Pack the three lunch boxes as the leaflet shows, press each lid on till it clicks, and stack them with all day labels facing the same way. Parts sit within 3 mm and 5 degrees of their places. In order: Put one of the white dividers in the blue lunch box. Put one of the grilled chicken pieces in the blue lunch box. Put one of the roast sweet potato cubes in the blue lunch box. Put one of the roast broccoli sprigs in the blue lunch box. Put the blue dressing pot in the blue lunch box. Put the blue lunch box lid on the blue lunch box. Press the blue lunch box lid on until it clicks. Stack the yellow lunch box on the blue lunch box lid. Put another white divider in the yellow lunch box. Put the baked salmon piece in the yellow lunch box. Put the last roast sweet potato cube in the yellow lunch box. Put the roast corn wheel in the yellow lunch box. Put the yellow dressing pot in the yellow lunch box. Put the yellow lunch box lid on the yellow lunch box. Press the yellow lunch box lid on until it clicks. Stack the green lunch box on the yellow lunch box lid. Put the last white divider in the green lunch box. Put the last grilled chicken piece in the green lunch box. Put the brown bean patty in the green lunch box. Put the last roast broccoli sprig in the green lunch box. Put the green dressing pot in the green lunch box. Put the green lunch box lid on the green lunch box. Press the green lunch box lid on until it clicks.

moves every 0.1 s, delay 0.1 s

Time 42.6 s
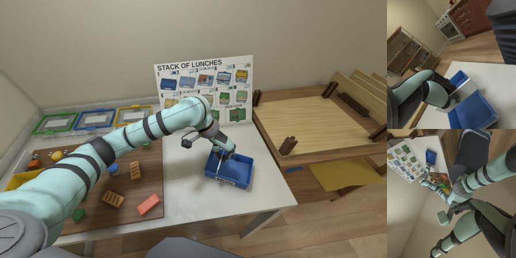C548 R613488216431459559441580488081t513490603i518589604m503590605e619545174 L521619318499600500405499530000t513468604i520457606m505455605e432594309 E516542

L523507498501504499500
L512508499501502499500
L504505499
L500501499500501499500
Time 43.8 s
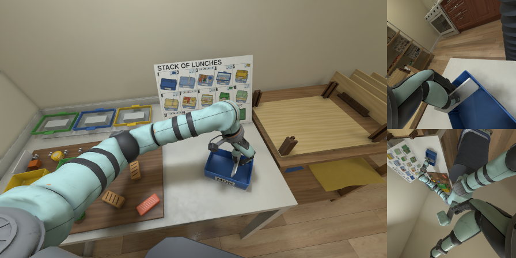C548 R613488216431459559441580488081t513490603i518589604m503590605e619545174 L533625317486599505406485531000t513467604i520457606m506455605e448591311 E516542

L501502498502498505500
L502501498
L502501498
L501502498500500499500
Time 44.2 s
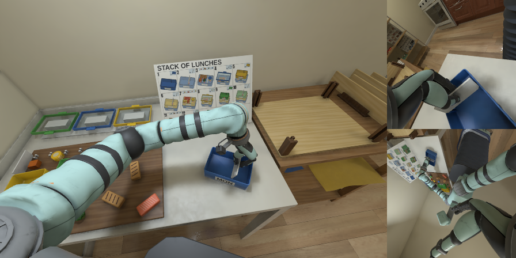C548 R613488216431459559441580488081t513490603i518589604m503590605e619545174 L534627317477597507407476528000t513467604i520457606m506455605e451589312 E516542

L497501500497500492500e491514493
L493500502494500485500
L490500503493500483500
L490501503494500483500
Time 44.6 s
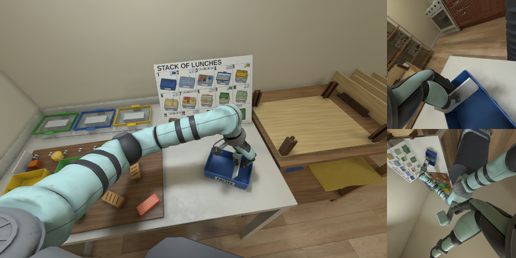C548 R613489216431459559441580488081t513490603i518589604m503590605e619545174 L533628317488599502405488528000t513467604i520456606m506455605e447594309 E516542

L494501502497500489500
hold
hold
hold
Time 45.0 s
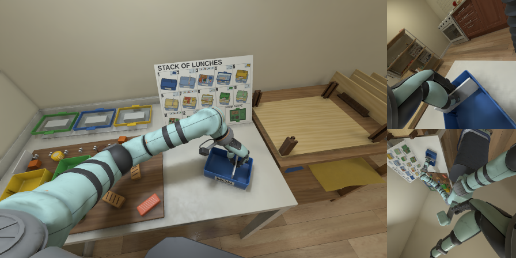C548 R613488216431459559442580488081t513490603i518589604m503590605e619545174 L532629318504600497404505529000t513467604i520456606m506455605e441600305 E516542

hold
hold
L498498499499500500500
L498498498
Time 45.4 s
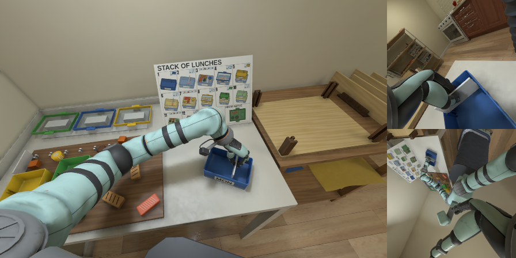C548 R613488216431459559442580488081t513490603i518589604m503590605e619545174 L532629318504600497404505529000t513467604i520456606m506455605e441600305 E516542

hold
hold
hold
L499507499t504484493i498510496
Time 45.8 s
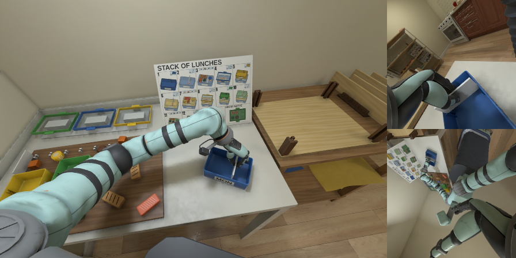C548 R613488216431459559441580488081t513490603i518589604m503590605e619545174 L532629317504600496404505529000t513467604i520456606m506455605e441600305 E516542

L499515499
L499515500
L499511500
L499508499
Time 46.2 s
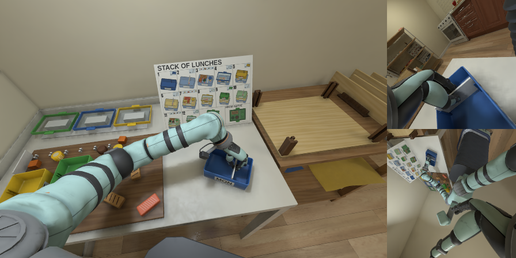C548 R613488216431459559442580488081t513490603i518589604m503590605e619545174 L532635317504600496404505529000t514467604i522457606m506455605e441602304 E516542

L499506499
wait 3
Lt501492497i497505498m499503499
Lt500501500i500501500m500501500
Li500499500m500499500
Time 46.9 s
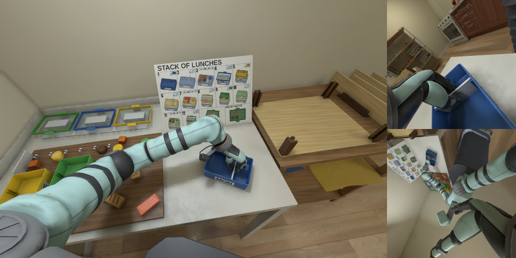C548 R613488216431459559442580488081t513490603i518589604m503590605e619545174 L532637317504600496404505529000t514468604i522457606m506455605e441603303 E516542

Lt500501500i501498500m500498500
Lt500501500i500497500m500497500
Lt500502500i501496500m500497500
L499499499t500506500i500491500m500495500
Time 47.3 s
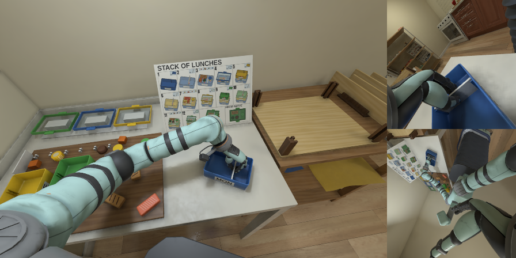C548 R613488216431459559442580488081t513490603i518589604m503590605e619545174 L532637317504600496404505529004t514470604i522455606m506453605e441603303 E516542

Lt500505500i499493499
Lt499502500
Li498499500
L499492500
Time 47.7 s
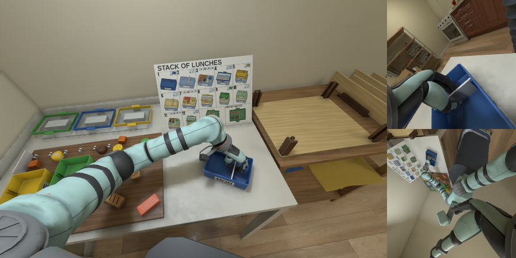C548 R613488216431459559442580488081t513490603i518589604m503590605e619545174 L532637317504600496404505529014t513474604i521447605m506448605e441603303 E516542

L498481500m499499500
L492475498501503500500
L482477495501508501500
L472484493500513501500t500506500i500494500m500494500
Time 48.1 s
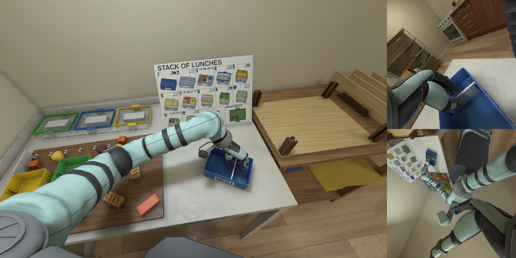C548 R613488216431459559441580488081t513490603i518589604m503590605e619545174 L530631317504600497405505531014t513474604i520447606m505447605e440600305 E516542

L463492491500517501500t500512500i500489500m500489500e478495501
L459498490500519502500t500515500i500485500m500486500e475497498
L458500489501519502500m500489500
L458500489501519502500
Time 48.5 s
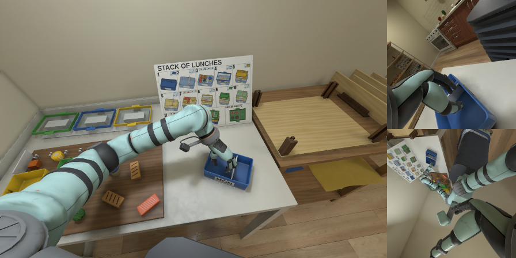C548 R613488216431459559442580488081t513490603i518589604m503590605e619545174 L516627314501600497414502552033t513483604i520438606m505438605e430598306 E516542

L457500489500520502500
L457501490500519501500
L458501490501519501500
L458501489501519502500
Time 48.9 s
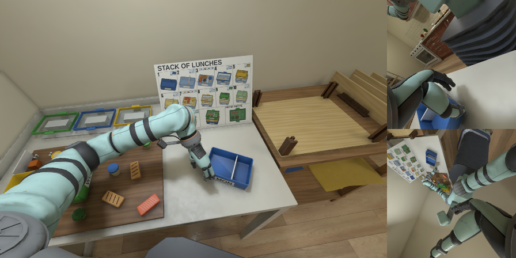C548 R613489216431459559441580488081t513490603i518589604m503590605e619545174 L498627309499600499432500574045t513489604i520432606m505432605e417594304 E516542

L458501489501519502500
L457501489501519501500e476491492
L457500489501520501500e475491490
L458500489501519501500
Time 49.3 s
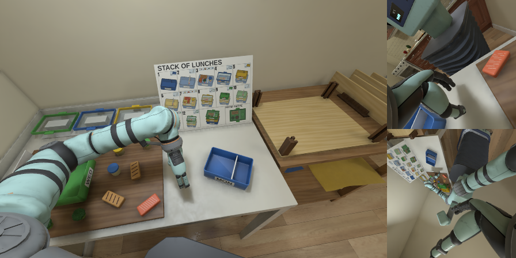C548 R613488216431459559441580488081t513490603i518589604m503590605e619545174 L480628305498600503456497590045t513489604i520432606m505432605e406590301 E516542

L458500489501519501500
L457501489501519501500
L457501489501519501500
L457501489502519501500
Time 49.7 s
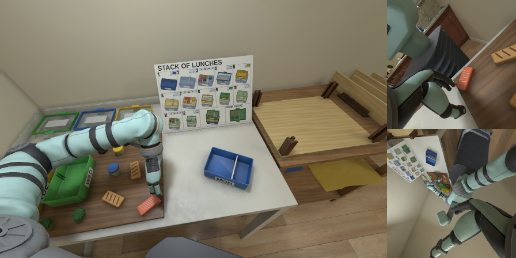C548 R613488216431459559442580488081t513490603i518589604m503590605e619545174 L462629301499600506483494598045t513489604i520432606m505432605e395584296 E516542

L457500489502519500500
L457500490501519500500e477486479
L458501490501519500500
L461501490501518500500
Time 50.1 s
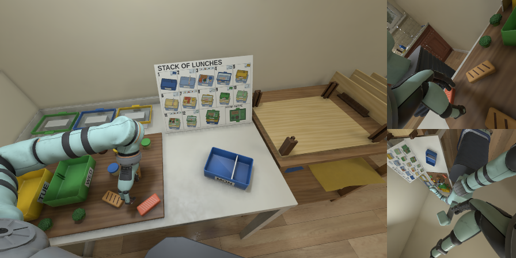C548 R613488216431459559442580488081t513490603i518589604m503590605e619545174 L444629297501600509511491599045t513489604i520432606m505432605e384578287 E516542

L465500491501515501500
L473500493501512501500
L481500495501509500500
L488499496500505500500
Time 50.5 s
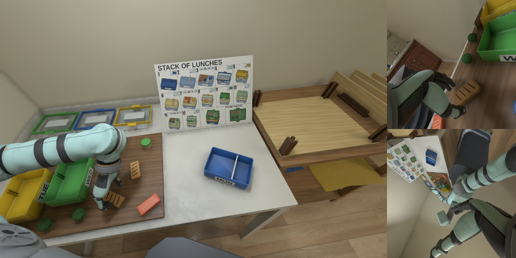C548 R613488216431459559442580488081t513490603i518589604m503590605e620545174 L430630293504599510533489594045t513489604i520432606m505432605e376571279 E516542

hold
hold
hold
hold
hold
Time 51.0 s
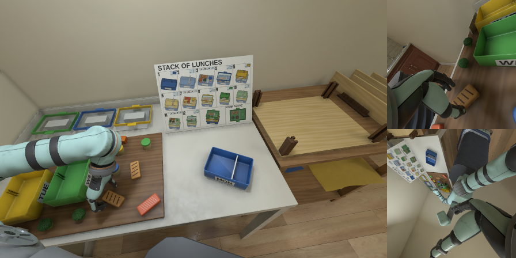C548 R613488216431459559442580488081t513490603i518589604m503590605e620545174 L427630292504599510537489592045t513489604i520432606m505432605e375569276 E516542

L499500500
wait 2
L500499499
hold
L499500499
L499506500
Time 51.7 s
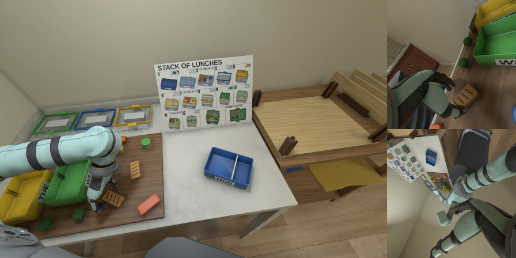C548 R613488216431459559442580488081t513490603i518589604m503590605e620545174 L427630293504599510537489592045t513489604i520432606m505432605e375570277 E516542

L499513500
L499515500
L499514500e502516495
L499512500
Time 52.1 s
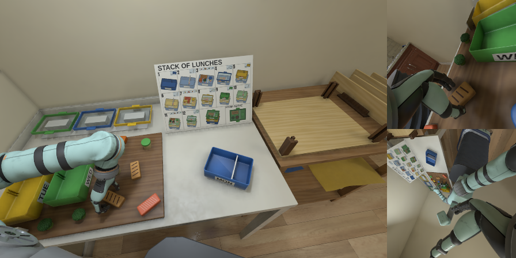C548 R613488216431459559442580488081t513490603i518589604m503590605e620545174 L427636293504599510537490592045t513489604i520432606m505432605e375574276 E516542

L500509499
L500504499
hold
Lt500494500i500505500m500506500
Lt500489500i500511500m500511500
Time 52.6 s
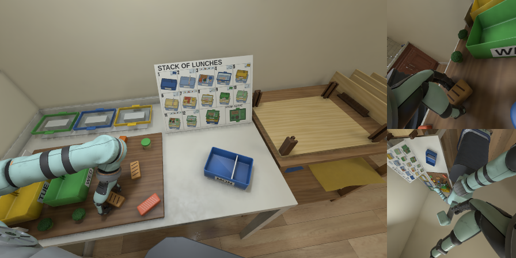C548 R613488216431459559442580488081t513490603i518589604m503590605e619545174 L427639293504599510538490592045t513489604i520432605m505432605e376578275 E516542

Lt500496500i500502500m500501500
Lt501492499i499504499m500502499
Lt501489498i499504499m500504498
Lt501488498i499505499
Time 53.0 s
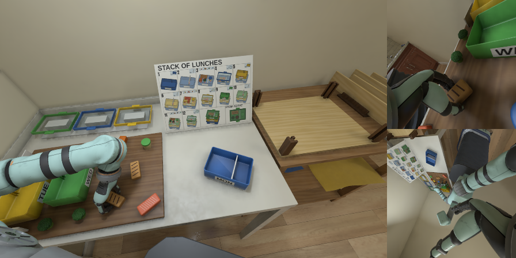C548 R613488216431459559442580488081t513490603i518589604m503590605e620545174 L427639293504599510537490592034t513483604i520437605m505437605e376578275 E516542

Li499507499
Lm500505499
Lt500490498m500506499
Li500507499
hold
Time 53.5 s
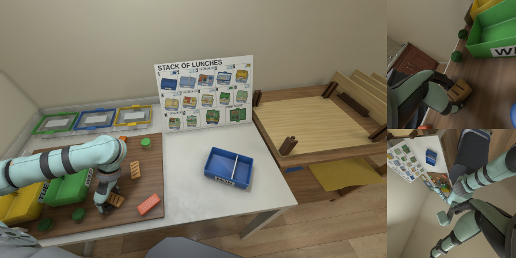C548 R613488216431459559442580488081t513490603i518589604m503590605e620545174 L427639293504599510537490592029t513480604i520438605m505438605e376578274 E516542

L500494500
L501483500
L511478504
L527480509
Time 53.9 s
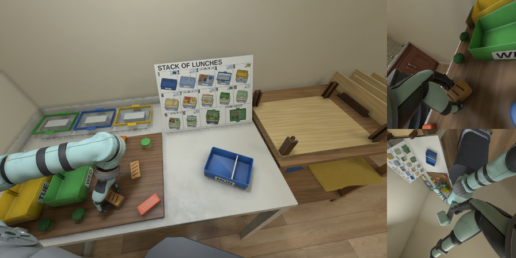C548 R613488216431459559442580488081t513490603i518589604m503590605e620545174 L428635293504599510537489592029t513480604i520439605m506439605e376576275 E516542

L539486513
L546491516
L548493516
L548494516
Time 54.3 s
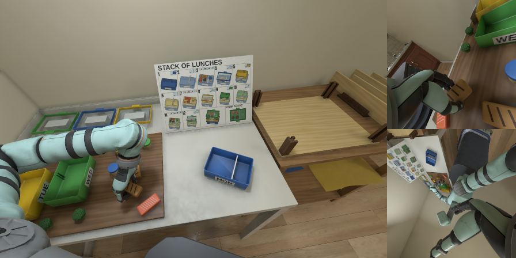C548 R613488216431459559442580488081t513490603i518589604m503590605e620545174 L446630299503599510538490592029t512480604i520439605m506439605e386577290 E516542

L548494516
L548494515
L548495515
L548495516
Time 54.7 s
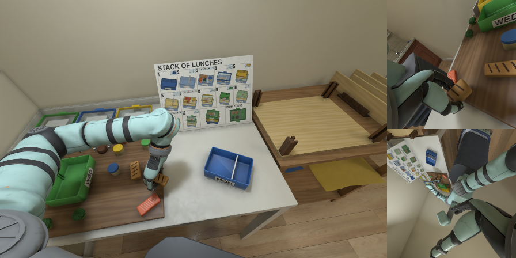C548 R613488216431459559442580488081t513490603i518589604m503590605e619545174 L467628306503600509538490592029t512480604i520439605m506439605e405580306 E516542

L548494516
L548494516
L547495516
L547495516
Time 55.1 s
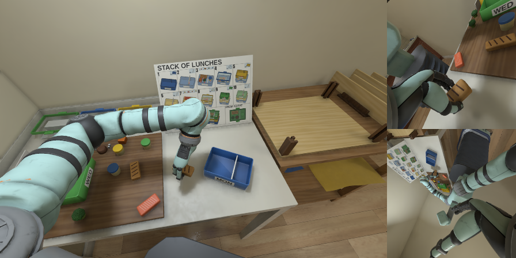C548 R613488216431459559442580488081t513490603i518589604m503590605e619545174 L489626314503600509538490592029t512480604i520439605m506439605e426580315 E516542

L547495516
L547494516
L543496514t502489498
L537498512
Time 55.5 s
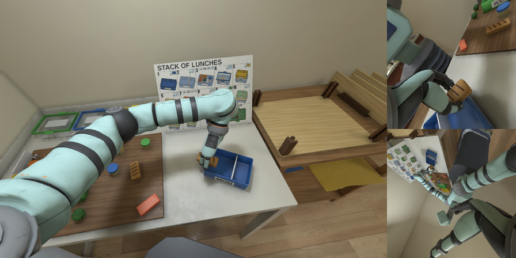C548 R613488216431459559442580488081t513490603i518589604m503590605e619545174 L509624321503600509538490592029t512480604i520439605m506439605e448577317 E516542

L527502509
L516507505
L507508502
hold
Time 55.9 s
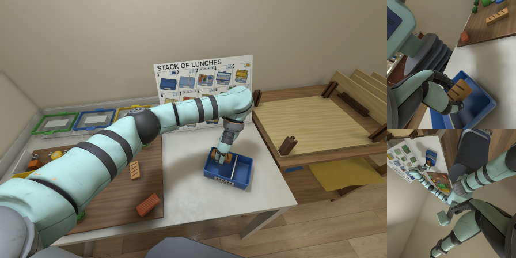C548 R613488216431459559441580488081t513490603i518589604m503590605e619545174 L520626324503600509538490592029t513481604i520439605m506439605e463576315 E516542

hold
hold
hold
L500506500e504508495
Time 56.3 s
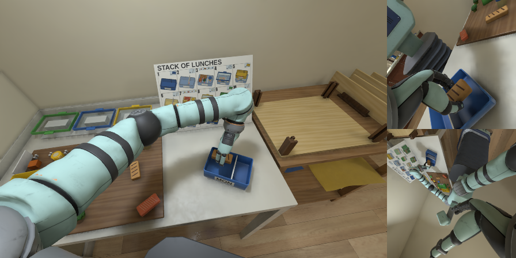C548 R613488216431459559442580488081t513490603i518589604m503590605e619545174 L521627324504599510537489592029t513481604i520439605m506439605e464577314 E516542

L500514501
L499519500
L499521499
L499518499
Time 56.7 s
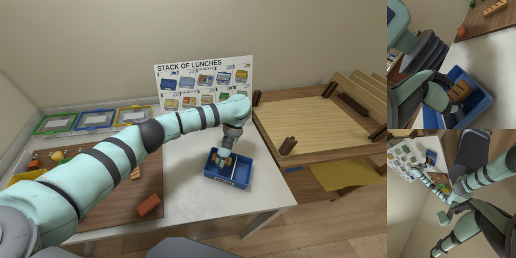C548 R613489216431459559442580488081t513490603i518589604m503590605e619545174 L521634325504599510537490592029t513481604i520439605m506439605e465581312 E516542

L499514499
L499510500
L499507499t500492498i499504499m500504499
L499503499t500497500i500501500m500501500
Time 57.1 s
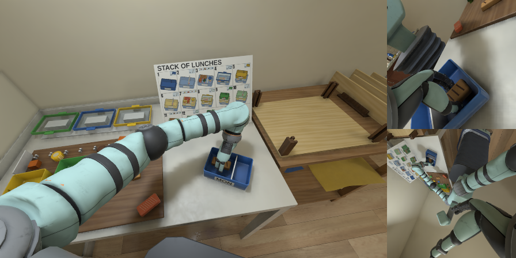C548 R613488216431459559442580488081t513490603i518589604m503590605e619545174 L521641325504599509537490592029t513481604i520439605m506439605e467585310 E516542

Lt500501500i500499500m500499500
Lt500501500i500499500
Lt500502500i500498500m500498500
Lt500502500i500497500m500497500
Lt500502500i500497500m500497500
Li500497500m500497500
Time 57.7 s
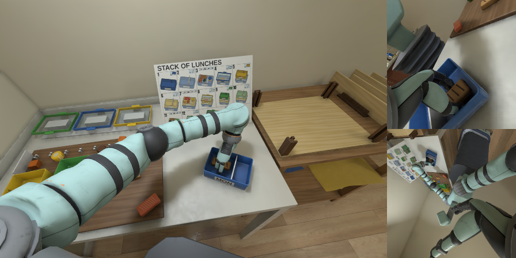C548 R613489216431459559442580488081t513490603i518589604m503590605e619545174 L521641325504599510537490592035t513484605i520437605m506436605e467586309 E516542

L498499499502500499500i500497500
L498497498508500497500i500497500
L497495498514499494500
L497495498517499493500
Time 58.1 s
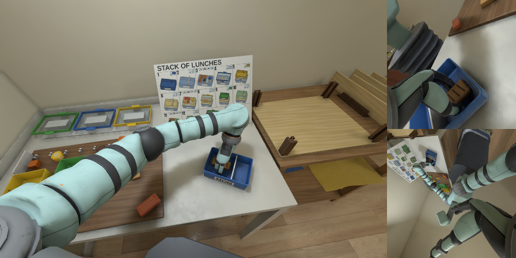C548 R613489216431459559441580488081t513490603i518589604m503590605e619545174 L521641325507598518537481591038t513485605i520434605m506434605e464587310 E516542

L498495499518500493500i501500500m500502500
L500495500518500493500t500501500i500502500e484513496
L500495500517500493500e486514495
L499496501517500493500
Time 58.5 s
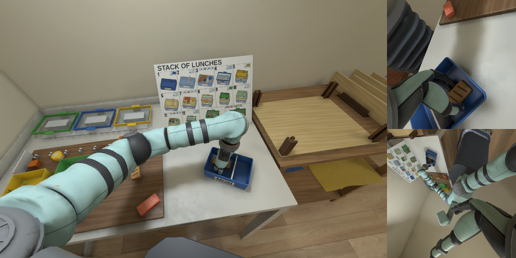C548 R613488216431459559442580488081t513490603i518589604m503590605e619545174 L521639326517588543533453582038t513485605i521434605m506435605e455592309 E516542

L500496501517500493500t500501500
L500497501510500496500
L499498501503500499500m500499500
L499499501
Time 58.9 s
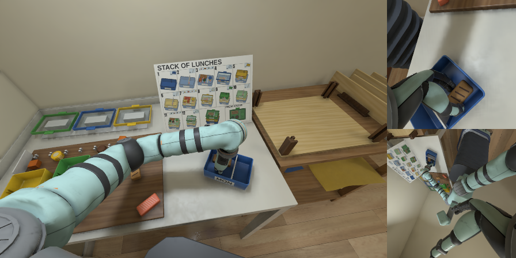C548 R613488216431459559442580488081t513490603i518589604m503590605e619545174 L522637327523577559528436572038t513486605i520435605m506436605e450596308 E516542

hold
L499498498
L498498496
hold
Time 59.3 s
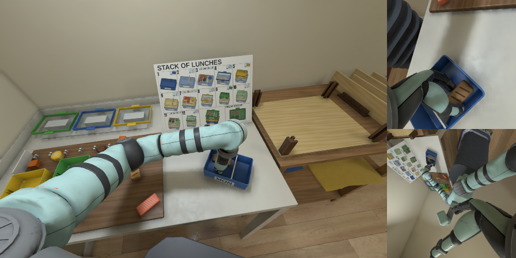C548 R613488216431459559441580488081t513490603i518589604m503590605e619545174 L522637327523577559528436572038t513486605i520435605m506435605e450596308 E516542

hold
hold
L499486499
L498474499
L497469500500499499500
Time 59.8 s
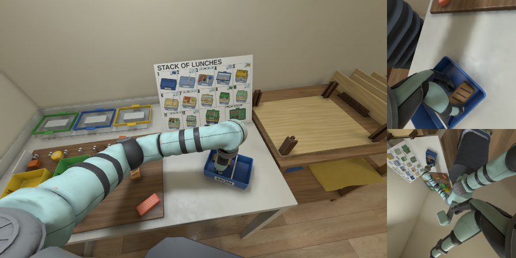C548 R613488216431459559441580488081t513490603i518589604m503590605e619545174 L521635326523577559529436572038t513486605i520435605m506435605e450595309 E516542

L493468501498497499500t500502500i500499500m500499500
L483476504495493497500
L473486508492488495500e474497502
L468493509490486494500
